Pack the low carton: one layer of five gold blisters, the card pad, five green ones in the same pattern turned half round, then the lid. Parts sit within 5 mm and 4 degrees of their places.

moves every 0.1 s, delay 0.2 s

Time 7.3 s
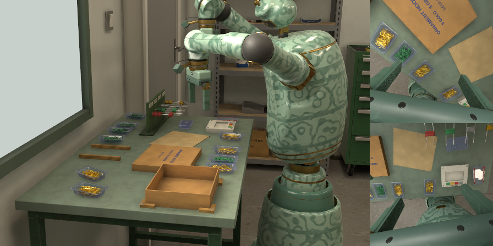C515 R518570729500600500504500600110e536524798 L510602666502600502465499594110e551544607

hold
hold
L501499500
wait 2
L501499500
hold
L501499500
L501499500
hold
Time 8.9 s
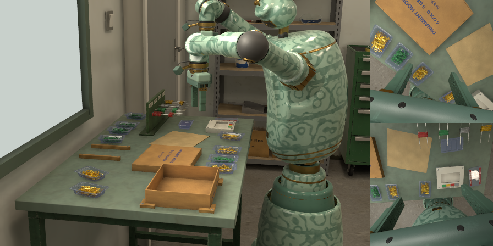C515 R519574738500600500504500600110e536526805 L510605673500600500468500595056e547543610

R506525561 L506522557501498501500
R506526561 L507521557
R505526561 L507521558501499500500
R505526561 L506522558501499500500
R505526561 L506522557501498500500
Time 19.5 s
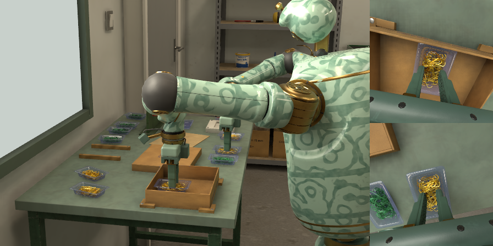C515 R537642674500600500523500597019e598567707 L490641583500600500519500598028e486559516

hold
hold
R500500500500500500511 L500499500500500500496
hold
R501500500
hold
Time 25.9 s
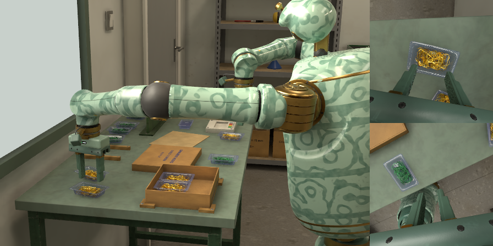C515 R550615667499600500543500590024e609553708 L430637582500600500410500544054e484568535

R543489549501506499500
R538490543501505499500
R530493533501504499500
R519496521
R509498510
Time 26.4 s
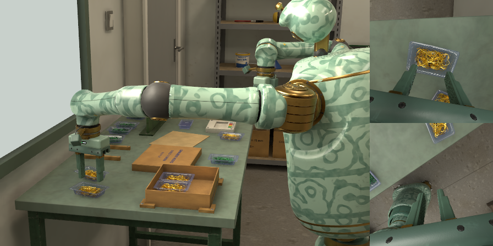C515 R572609692499600500551501586024e643558709 L430637582500600500410500544054e484567535

hold
R501500500500501499500
hold
hold
hold
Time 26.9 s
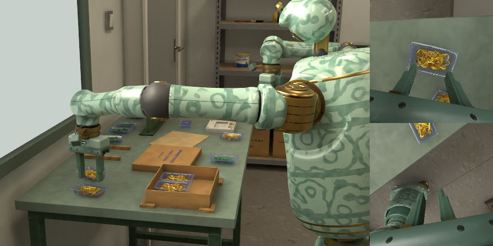C515 R577608697500600500553500585024e648561708 L430637582500600500410500544054e484567535

L500507495500499500500
L499513490500499499500
L499516491
L499512496
L500507499
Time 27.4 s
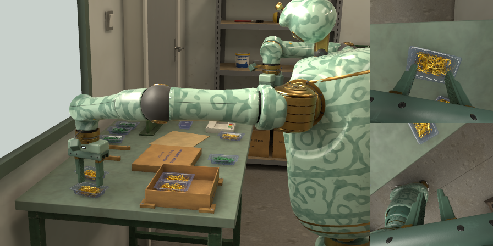C515 R577608697500600500553500585024e648560708 L430641579501600500410501544054e484570534

L501502500
hold
hold
R500499500500500500530 L500499499500500500513
hold
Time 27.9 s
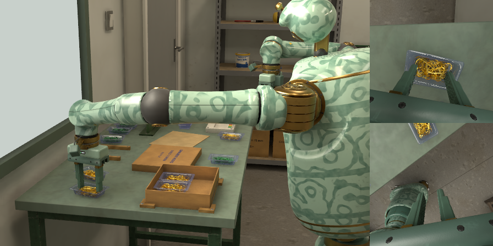C515 R577608697500600500553500585024e648560708 L430643579501600500410500544054e484571534

hold
hold
R500500500 L501498500
R495503503500506500500 L501487500
R489508508500513500500 L503474500500501500500
R483512513500521500500 L516465499500507500500
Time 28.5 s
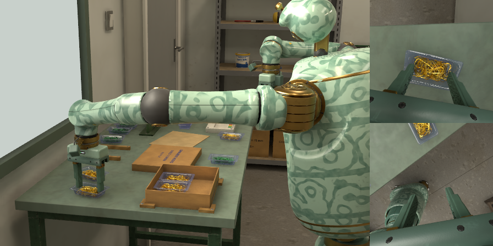C515 R577609697500600500554500584054e647560709 L430642579501600500410501544064e484570534

R478515517500526501500 L533465498500515500500
R475517519501529501500 L548476496500523500500
R474518519501531500500 L559491495500528500500
R473518520500531500500 L564499494500530500500
R473518520500531501500 L565500495500530499500
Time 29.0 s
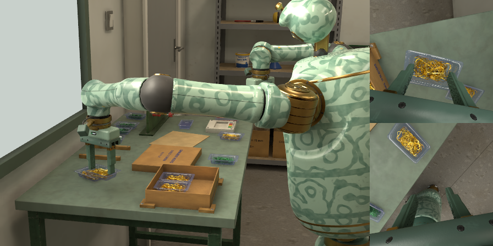C515 R567615704500600500581500559054e639560710 L441628578500600500420500560064e485560522

R474518520501531501500 L565499495500530499500
R474518520501531501500 L565500495500530499500
R474519519501530501500 L564500495500530499500e505495488
R476521518501528501500e475506499 L564500495499530499500e503494493
R484523513501520501500 L563500496499530499500e502494499
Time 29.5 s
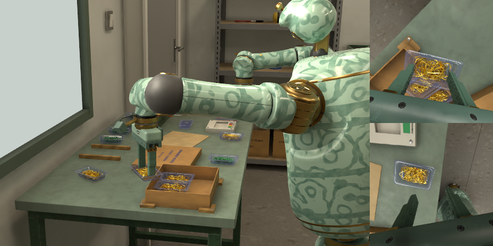C515 R553625715501600500600499506054e625562712 L474628576499600500462499593064e489558506

R491521507501511501500 L560500496500528499500
R498515502 L549501496500523499500
L535501497500516499500
L518500499500509499500
hold
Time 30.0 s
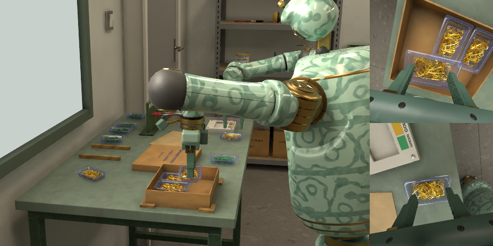C515 R546635720500600500597500476054e616566711 L505628574499600500511500599064e490555506

hold
L501500500
R500501499500501500500 L501501498
R497507498500505500500 L501506489
R495513496500507500500 L500514481
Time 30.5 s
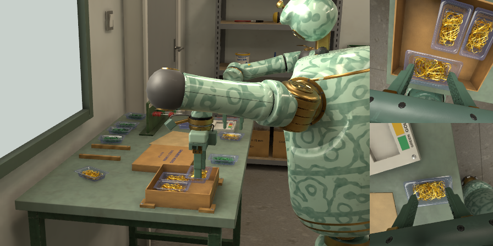C515 R546636720500600500597500476054e616566711 L509628574500600500519500598064e489555506

R496515497500506500500 L499522482
R499513498 L499527488
R500508500 L500524494
L500518496
R500500500500500500500 L500509497
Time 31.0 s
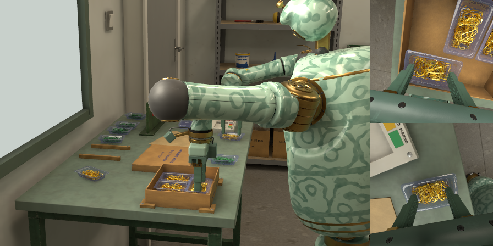C515 R544641719500600500595500468054e614569711 L509637567500600500519500598064e491560501

L500503499
hold
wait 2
R500500499500500500513 L500500500500500500496
hold
hold
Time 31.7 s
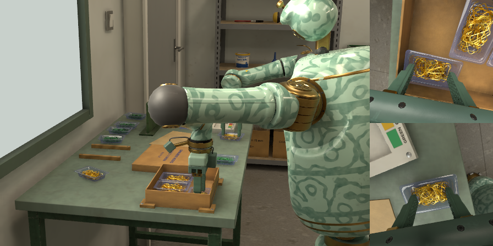C515 R544642719500600500595500468054e614569711 L509642566500600500519500598064e491563500

R501500500
R501498500 L501497500
R500486500 L501487500
R499472497500499500500 L499475499
R496464482500494500500 L490465492
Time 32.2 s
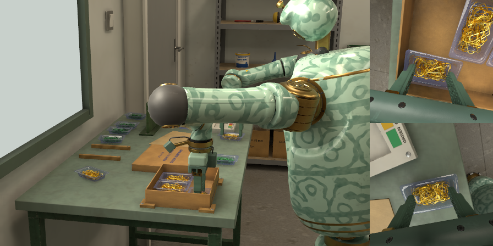C515 R544642719500600500595500468064e614569711 L509641566500600500519500598060e491563501

R492465465500488500500 L480459485
R488478450500482499500 L470460478500501499500
R486491441500478499500 L463463474
R485499436499477500500 L461466473500501500500
R485500435499477500500 L464468475500501500500
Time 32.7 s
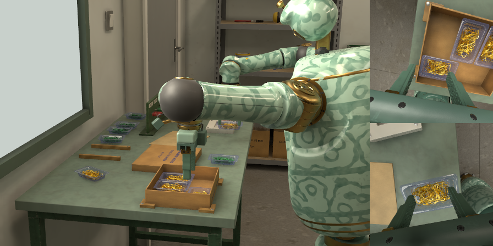C515 R539627700500600501600500492064e610561710 L497621558501600501520499598060e500557486

R485500436499477500500 L472475479
R484500436500476500500 L480483485499501500500
R484500436499476500500 L489491492
R485500436499477500500
R485500436499477500500
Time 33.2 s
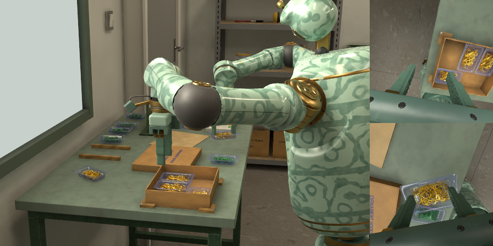C515 R531627667501600501594499534064e592560703 L484609549501600501521499598060e505557480

R485499436499477501500
R485499436499477501500
R485500436500477500500
R485500436500477500500
R484499436499477500500
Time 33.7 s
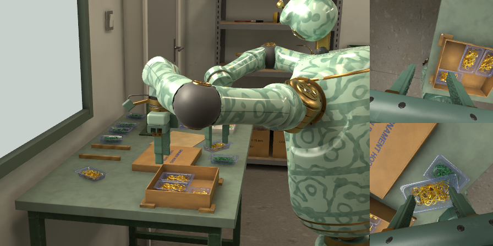C515 R524627637500600500575500567064e574560691 L484609549501600500521500598060e505557480

R484499436499477501500
R484499437499477501500
R484499438500477501500
R485499441500478501500
R488500452499483501500
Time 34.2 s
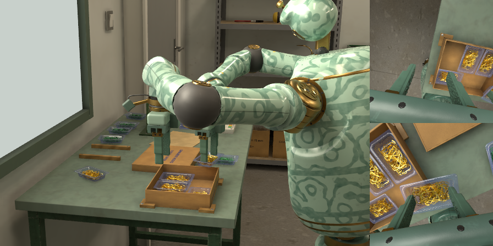C515 R516627603500600500541499591064e555559666 L484609549501600500521500598060e505557480

R492500467499488500500
R495499484499494500500
R498499495
R500499500500500501500
hold
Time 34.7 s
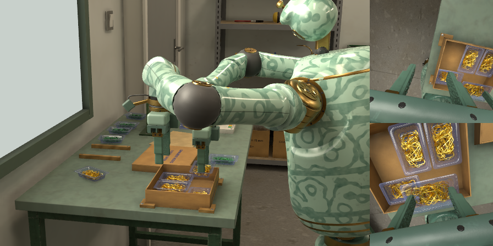C515 R511627585501600500519500598064e549560645 L484609549501600500521500598060e505557480

hold
R502507511
R504514520
R505522520
R504525512
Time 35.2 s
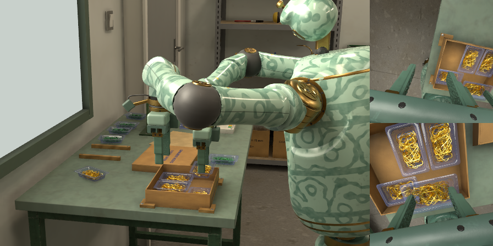C515 R512629587500600501519499598064e550560646 L484609549501600500521500598060e505557480

R502524505
R500518502e500515502
R500510500
R501503500
hold
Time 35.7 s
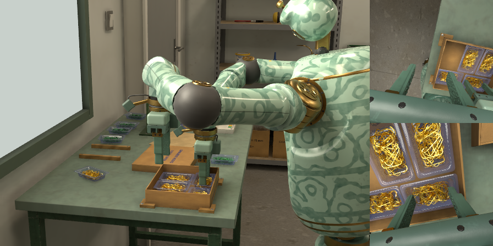C515 R513641592500600500519500598064e550567651 L484609549501600500521500598060e505557480

hold
hold
R500499500500499500496 L500500500500500500494
hold
hold
hold
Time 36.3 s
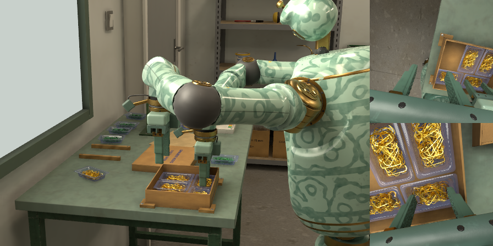C515 R513641592500600500518500598060e550568651 L484610549501600500521500598054e505557480

R501498500 L500500501500499500500
R501487500 L494502510500496501500
R502474503500501500500 L486506521500491501500e486488521
R511469518500503500500 L476510534500486500500
R521471535500505500500 L470513542500482500500
R529478547499507500500 L467515548500480500500
R533485553500508499500 L466516550500479501500
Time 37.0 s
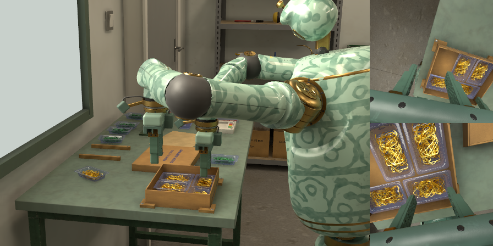C515 R515632595500600500520500598060e551562655 L478612556500600500509500600054e499553488

R534489555500509499500 L465516550501479501500
R535489555500509499500 L465516550501479501500
R535489555500508499500e543493548 L465516549501479501500
R535489555501508499500e548496546 L466515550501479501500
R535489555501508499500e553496542 L466515548501479501500
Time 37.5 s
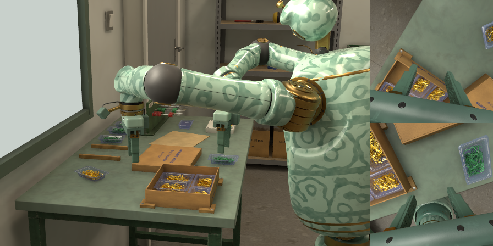C515 R530624621499600500533501594060e567554683 L460621581501600499473501596054e487554516

R535488555500509499500e559492537 L468514546501481501500
R535488555500509499500e562493531 L475512536500485501500
R534489555500508499500 L483508525500489501500
R534489555501508499500 L490503513501494502500
R535489555501509499500
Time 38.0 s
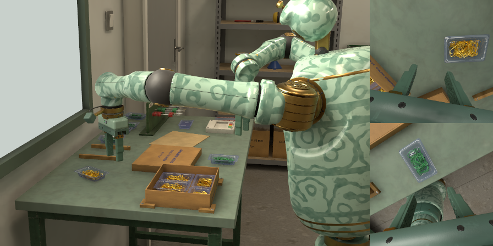C515 R548618650499600499547501588060e596551704 L444628605501600499442501582054e486562548

R535488555501509499500
R534488555501508499500 L500499500500500500500
R533489554501508499500
R532490551501508499500
R526492541501506499500 L500499499
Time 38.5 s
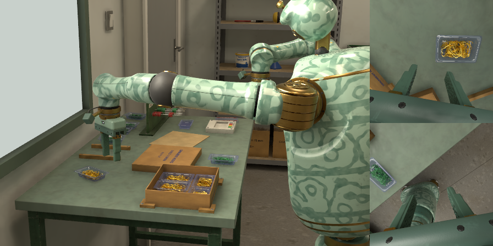C515 R565612678499600500559501580060e631554710 L441629608500600500438500578054e487564553

R519495529501504499500
R510497516501503499500
hold
hold
hold
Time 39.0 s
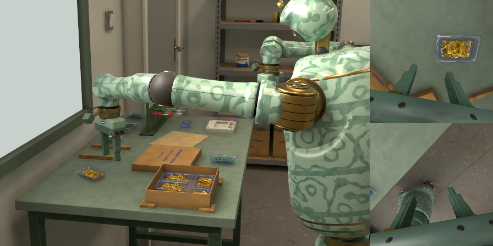C515 R577609697499600500567501574060e648559708 L441629608500600500438500578054e487564554

B501499501
B503496503
B506492507
B510488510
B514484514
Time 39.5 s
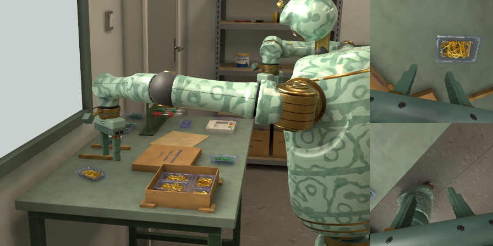C515 R576608697500600500567500574060e647559709 L441629608500600500438500578054e487564554

B517481517
B519478520
B520476521
B522474523
B524473524
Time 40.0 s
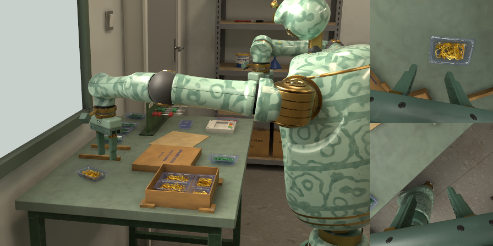C515 R566608708500600500562500578060e635559726 L437629610500600500433500574054e486564560

R500500500 B524472525
B524472524
B523473524
B522475522
B519477521
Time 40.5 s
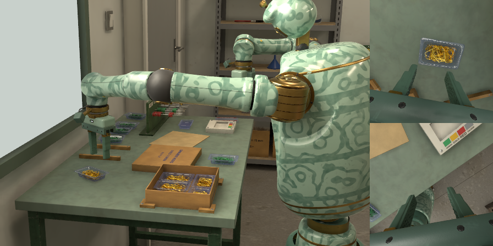C515 R553609720500600500556500583060e622559742 L431629613500600500427500569054e485564566

B517479518
B515482516
B512486512
B509490509
B505494505
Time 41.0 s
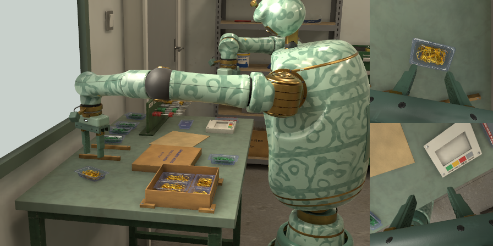C515 R540609731500600500550500587060e607559757 L426629615500600500423500563054e483564571

hold
hold
hold
hold
hold
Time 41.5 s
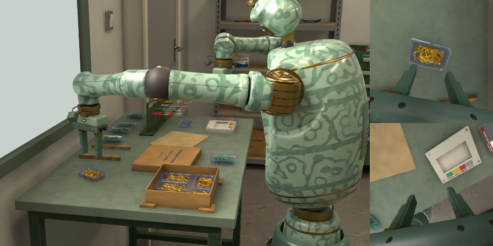C515 R536609733500600500548500587060e603559760 L425629615500600500421500562054e482564573

L501508497
L501517493500501500500
L501526491500502500500
L501527491
L501523494500501500500
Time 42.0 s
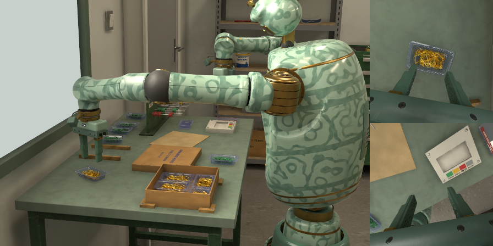C515 R536609733500600500548500587060e603559760 L425634613500600500422500563054e482566572

L500515497
L501508499
hold
hold
hold
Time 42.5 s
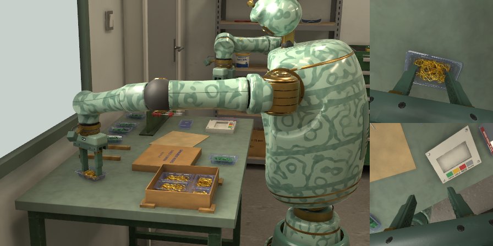C515 R536609733500600500548500587060e603559760 L425643611500600500423500564054e482572570

L500499500500500500512
hold
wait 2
L501497500
L501487500
L502474498
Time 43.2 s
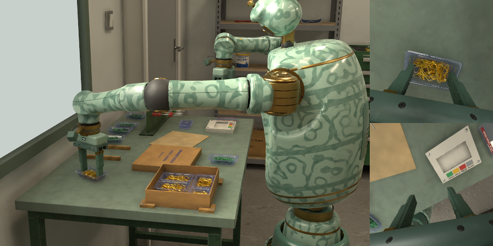C515 R536609733500600500548500587060e603559760 L425643611500600500423500564064e482572570

L513465490500497500500
L528464481500494500500
L541476471500491500500
L550490465500489500500
L554499463500488499500
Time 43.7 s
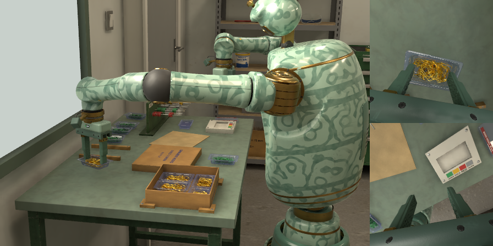C515 R536609733500600500548500587060e603559760 L432629607499600500420499559064e484560553

L555500463500488499500
L555500464499488499500
L554500464499489499500
L554500463500489498500
L555501463500488498500
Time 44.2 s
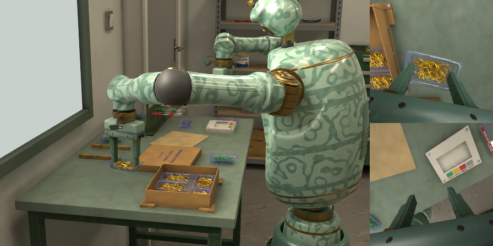C515 R536609733500600500548500587060e603559760 L460628588499600500409499541064e497559524

L554501464500488499500
L551500466499489499500
L540500473499491499500
L529500481499494499500
L516500490500497499500
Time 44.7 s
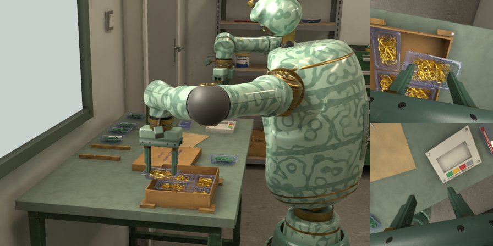C515 R536608733500600500548500587060e603559760 L484628572499600500403499524064e513564506

hold
hold
L500500500
hold
L499501499
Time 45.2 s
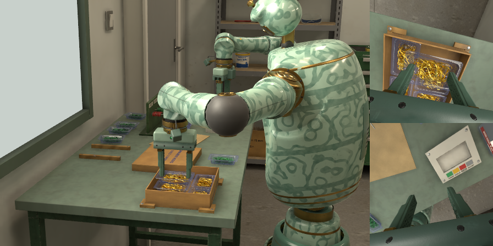C515 R536609733500600500548500587060e603559760 L492628567500600501402500519064e521567501

L492508498
L486516498
L488523498
L493526499
L498523500
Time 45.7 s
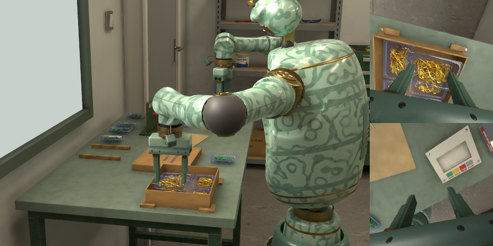C515 R536608733500600500548500587060e603559760 L488633566500600500402500519064e520567501

L500517500
L500509499
L500503500
hold
L501500500
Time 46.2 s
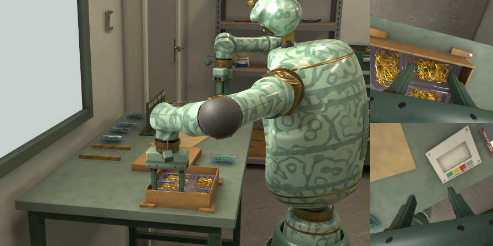C515 R536608733500600500548500587060e603559760 L487642566500600500402500519064e517569503

R500500500500500500494 L501500499500500500496
hold
hold
hold
R500500500500501500500 L500497500
R498502500500506500500 L500486501
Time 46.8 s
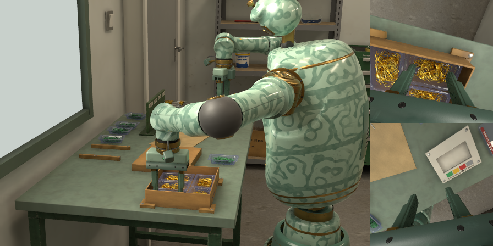C515 R536609733500600500548500587054e603559760 L487642566500600500402500519060e518569503

R495506501500513500500 L500475504
R491510501500521500500 L499473521500501500500e483486513
R488513502500527500500 L498478541499503500500
R485515503500530500500 L496487556499504500500
R485515503500530501500 L497495562500504499500
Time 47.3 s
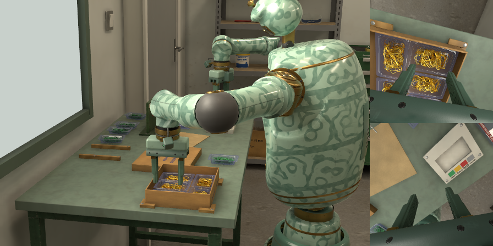C515 R533612733500600500571499570054e599559760 L486632574500600500402500520060e511564508

R486514502500531501500 L497499564501504500500
R487514501500531501500 L498500565501504500500
R486515502500531501500 L497501566501504500500
R485515502500531501500 L497501566501504500500e474498564
R486514502500531500500e487502499 L496500565501504500500
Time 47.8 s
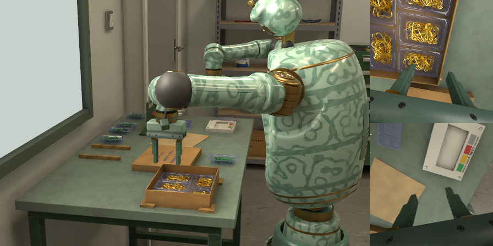C515 R526620734500600500596500528054e594561760 L485631604500600499404500527060e492560531

R486514502500531500500e488502499 L497499565501504500500
R487516502500530501500e486504498 L497500565501504500500
R488518502500528501500 L497501565501504500500
R491519501500521501500 L496500565501504500500
R494518501500513501500 L496499565501504501500
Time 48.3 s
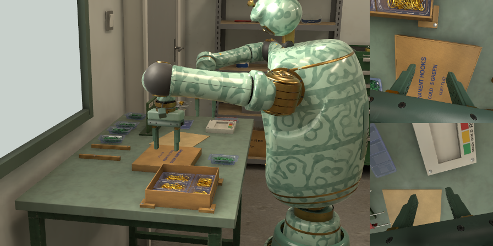C515 R518628736500600500596500473054e586563760 L483631638501600499406501534060e483560565

R498512500500506500500 L497500565501504501500
L497500565501504501500
L496501563502504500500
R501499500500500501500 L496502559502504500500
L497509543
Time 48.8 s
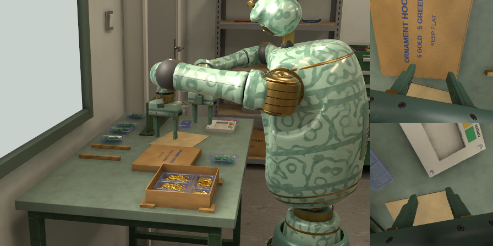C515 R516635736500600500590500456054e583565759 L481631672501600499409501540060e488562598

L498515525
R500499499 L498512510
hold
hold
L500500499500501501500
